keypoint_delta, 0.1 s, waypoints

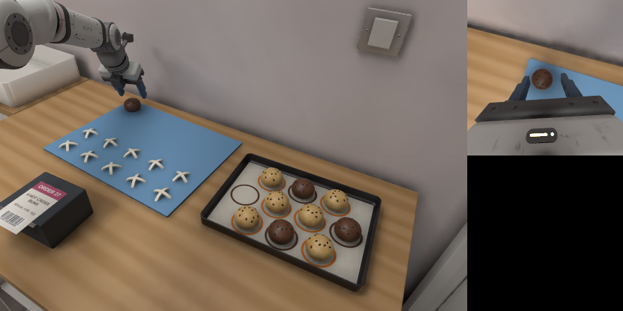R -300 488 904, 8 91 41, 98 -1 -17, 64. Base. Camera 558, 2 63 78, 100 -4 0

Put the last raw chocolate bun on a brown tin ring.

R496516501500501500500501500 B500500500
